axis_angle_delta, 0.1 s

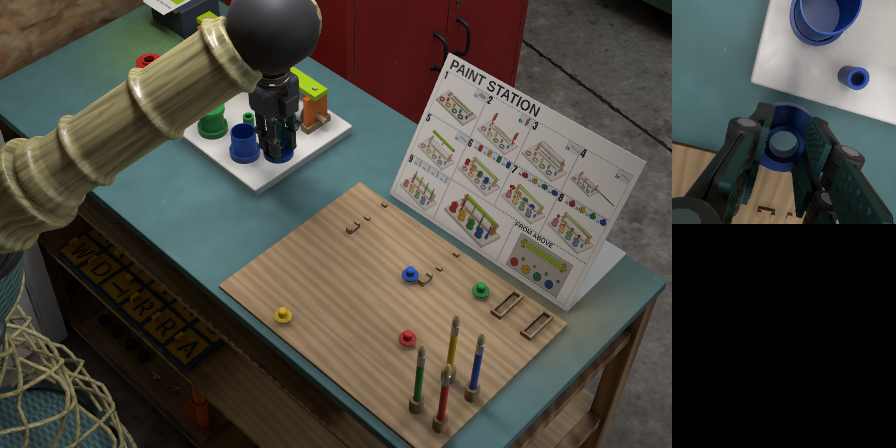R 671 -135 134, 1 -1 -100, 100 6 0, 26. Base. Camera -153 -1259 1407, 44 51 -73, 76 -65 0

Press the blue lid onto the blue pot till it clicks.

position: -0.1 5.4 1.5; rotation: 0.98 0.14 0.10 0.3; gripper: 0.0
base: 0.0 0.0 0.0
